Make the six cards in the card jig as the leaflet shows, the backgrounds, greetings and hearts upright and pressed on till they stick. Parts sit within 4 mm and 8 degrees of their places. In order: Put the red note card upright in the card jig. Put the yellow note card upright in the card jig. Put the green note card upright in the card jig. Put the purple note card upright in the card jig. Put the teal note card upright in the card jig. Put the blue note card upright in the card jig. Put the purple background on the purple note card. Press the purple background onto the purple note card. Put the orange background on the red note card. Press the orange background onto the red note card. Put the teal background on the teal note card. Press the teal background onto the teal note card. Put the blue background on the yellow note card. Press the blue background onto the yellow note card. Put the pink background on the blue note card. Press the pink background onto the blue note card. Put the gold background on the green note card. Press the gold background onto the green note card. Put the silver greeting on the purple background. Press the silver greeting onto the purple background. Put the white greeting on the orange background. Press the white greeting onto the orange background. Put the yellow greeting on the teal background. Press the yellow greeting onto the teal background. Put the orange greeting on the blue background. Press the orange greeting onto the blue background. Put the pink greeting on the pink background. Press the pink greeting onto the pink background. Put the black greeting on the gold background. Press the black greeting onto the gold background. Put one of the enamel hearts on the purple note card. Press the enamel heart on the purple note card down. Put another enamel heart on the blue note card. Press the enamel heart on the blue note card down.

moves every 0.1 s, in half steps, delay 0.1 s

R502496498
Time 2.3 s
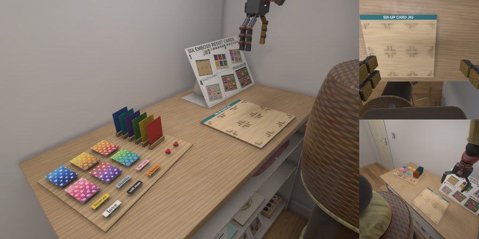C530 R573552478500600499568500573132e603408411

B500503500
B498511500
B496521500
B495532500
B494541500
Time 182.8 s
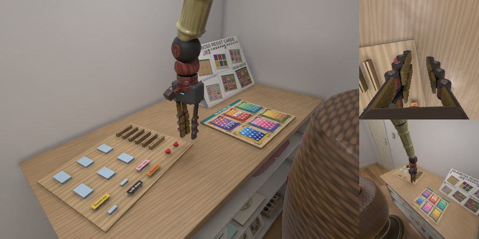C530 R500604403501600501577500437026e535442368

R422496427
R424496427498496502500
R424498427498496502500
R422496429498496502500
R422496429498496502500
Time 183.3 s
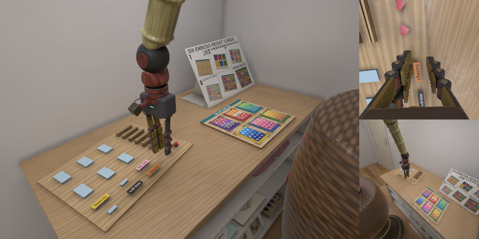C530 R479604384501600500580500440026e522443356

R422496429498494502500
R422498429
R424496428498496500500
R422496429500496500500
R424500428500496502500
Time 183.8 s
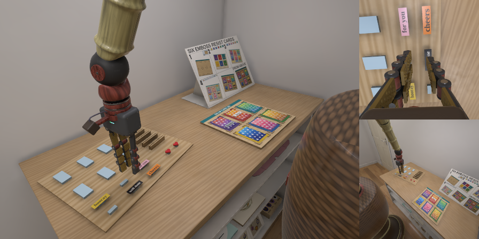C530 R457604364501600501582499443026e511447343

R426506430
R439518442498498502500
R456526457
R478518480
R495504495
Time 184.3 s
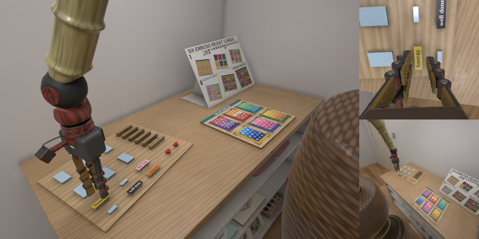C530 R442610351501600501583500445026e503455335

hold
hold
hold
R504516499
R504532499
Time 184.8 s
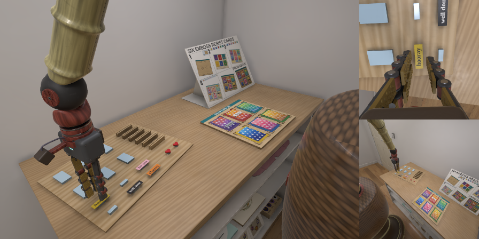C530 R443611351500600500583500445026e502456335

R504532499
R500516502
hold
hold
R504496499
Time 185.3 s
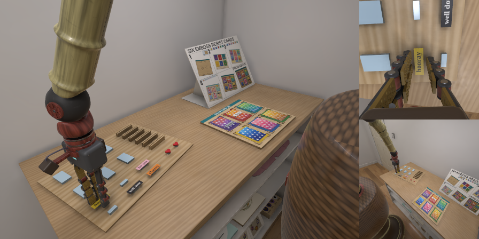C530 R443616351500600500583500445026e501459336

R504498499500502500500
hold
R502496500
R502496500500500500487
hold
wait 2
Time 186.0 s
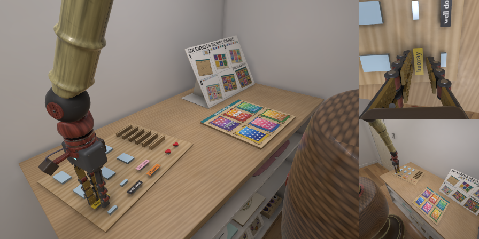C530 R443616351500600500583500444026e501460336

hold
hold
hold
hold
R504490501500500500496
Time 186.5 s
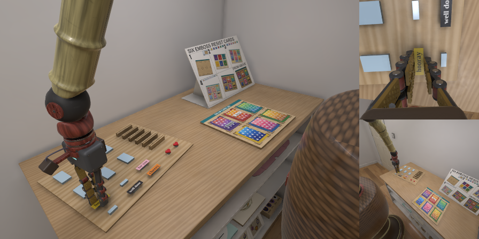C530 R443616351500600500583500444016e501460336

R515464514
R527438528
R550442550
R569464567500502500500
R577486577500504500500
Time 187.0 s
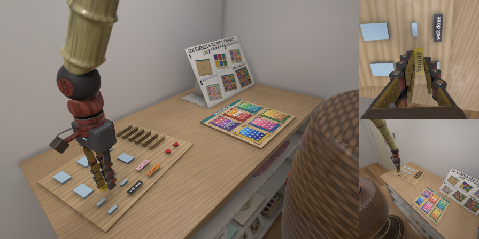C530 R452606360500600500583500444016e509449341

R576494580500504498500
R577498579500504498500
R575496578502504500500
R579498577502504500500
R581498577502504498500
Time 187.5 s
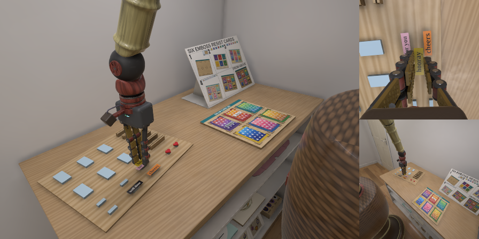C530 R472606382500600499580500440016e519445355

R577496579
R577496579502504500500
R577498579502504500500
R577498577500504498500
R577496577500504498500
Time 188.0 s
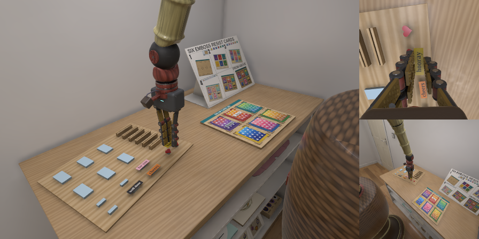C530 R493606403500600499578499438016e531444368

R577496579502504500500
R579496579502504500500
R579496577502504498500
R577496577502504498500
R575498578502504500500
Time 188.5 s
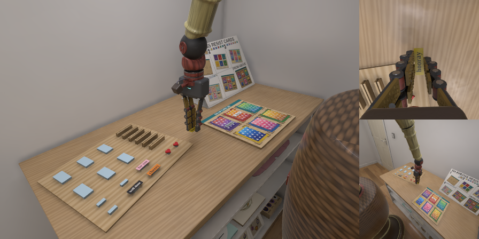C530 R513605424500600499576499435016e544445381

R577498577502504500500
R577498577502504498500
R577496577502504498500
R577496577
R575496578502504500500
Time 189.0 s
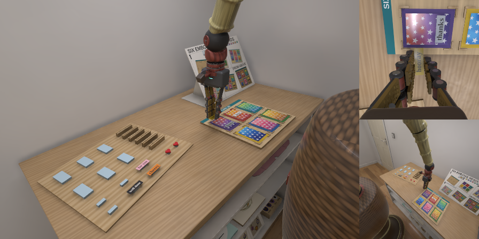C530 R534606445500600499574499432016e557448392

R575496576
R575496576502504498500
R576496573502504498500
R574496574502504498500
R574496574500504500500
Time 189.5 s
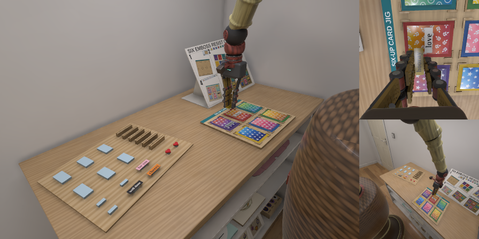C530 R554606466500600499571499429016e570454402

R575500576
R572508572502502500500
R559522558
R544530541
R522520520
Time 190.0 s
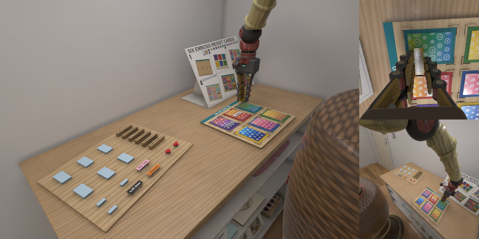C530 R571611484500600498570499428016e580466411

R507504503
R499494496
hold
hold
hold
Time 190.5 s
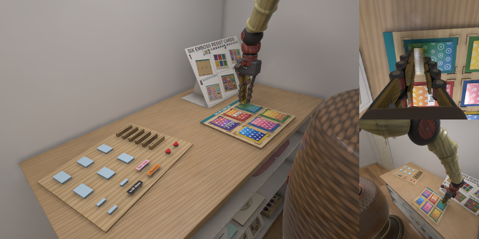C530 R572612485500600499570499428016e580467411

R499498496
hold
hold
R499496496
hold
hold
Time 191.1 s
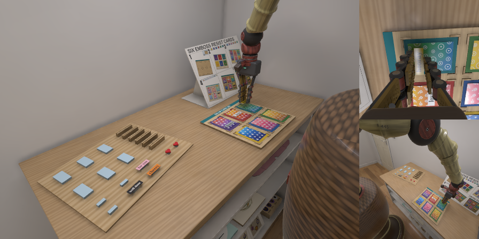C530 R572612484500600499570499428016e580467411

R500510498
R498522498
R497522496
R500510498
hold
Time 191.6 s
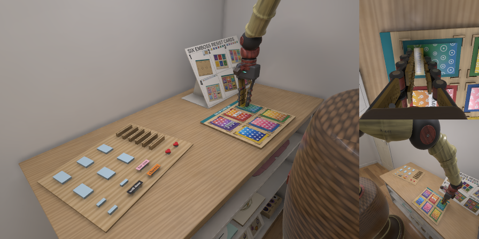C530 R571616485500600499570499428016e580470412

Re498522502
hold
hold
R502500498500500500510
hold
hold
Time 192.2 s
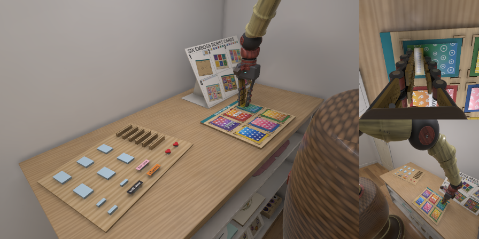C530 R571616485500600499570499428016e580471412

hold
hold
hold
hold
hold
R504488491
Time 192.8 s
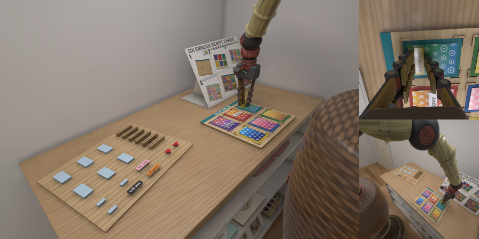C530 R571616485500600499570499428024e580471412

R512480486
R519482480
R520492476
R513500481
R501506494
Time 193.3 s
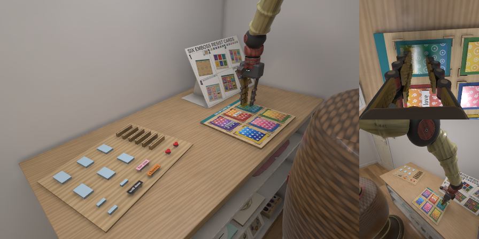C530 R575614481500600499570499428026e582467410

R496508501
R498512498
hold
hold
R503498495
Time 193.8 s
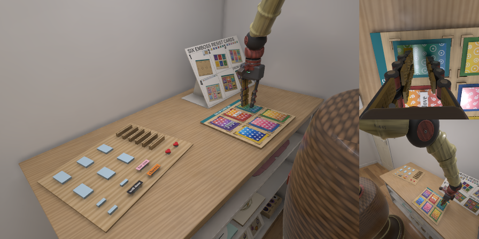C530 R575615481500600499570500428025e582468411

R499482492
R484456481500498498500
R467434463
R446444441500498500500
R431470425500496500500
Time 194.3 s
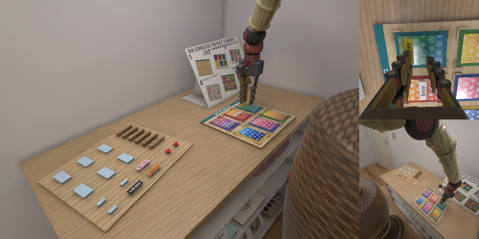C530 R570606476500600500570499429026e578457405

R424490418
R423496423498496500500
R423498423498494500500
R424498420498494502500
R424496418500494502500
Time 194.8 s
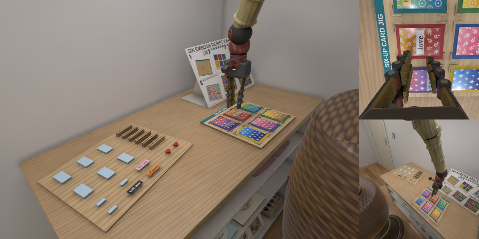C530 R550605456501600499574499432026e565449396

R424496418
R422496419498496500500
R422498419498494500500
R423498421500494502500
R424498420500494502500
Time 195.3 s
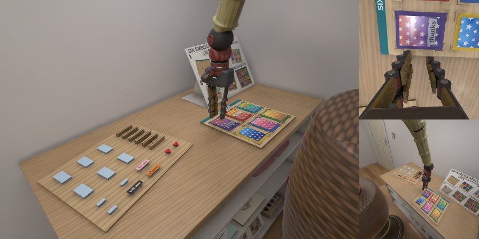C530 R529605434501600500577499436026e552444385

R424498420
R423496421498496502500
R424496418498494502500
R424496420498494502500
R424498420498494500500
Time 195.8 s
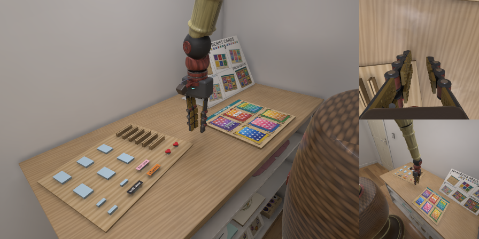C530 R508604413500600500580500440026e538442373

R424498420498496500500
R425498422498496502500
R425496422498494502500
R425500422
R427506424498496502500
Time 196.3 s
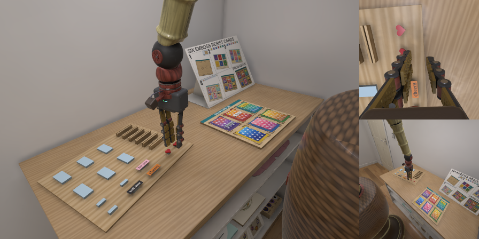C530 R488605392501600500582499443026e525443360

R440520438
R455528453
R477520476
hold
hold
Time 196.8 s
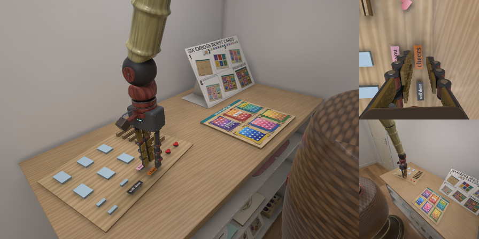C530 R475610379501600500583499445026e518447355

hold
hold
R500498500
hold
R500496502
